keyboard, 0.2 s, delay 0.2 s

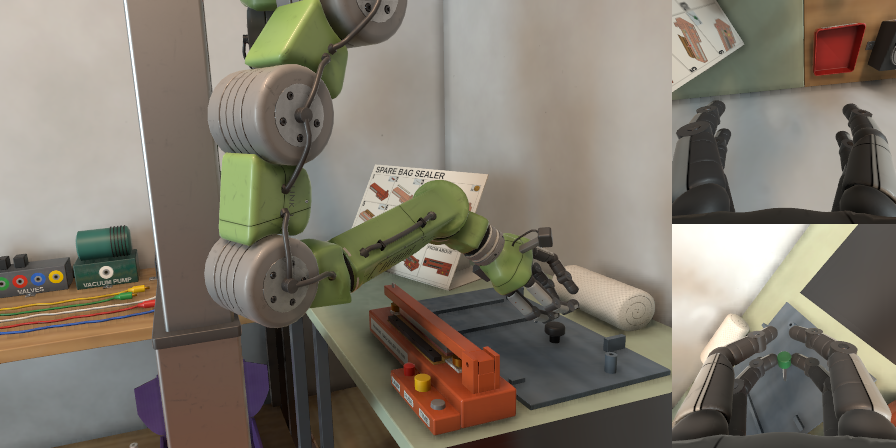R 331 325 834, 77 62 15, -28 54 -79, 12, tips 19 -14 146, 18 14 147, -18 15 147, -18 -15 147. L -147 143 1643, -2 97 26, -99 2 -15, 126, tips 18 74 147, 18 -74 147, -18 -74 147, -18 74 147. Base. Camera 472, -1 22 98, 100 6 0

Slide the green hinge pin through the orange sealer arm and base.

R> a18 s4 i5 e5 j4
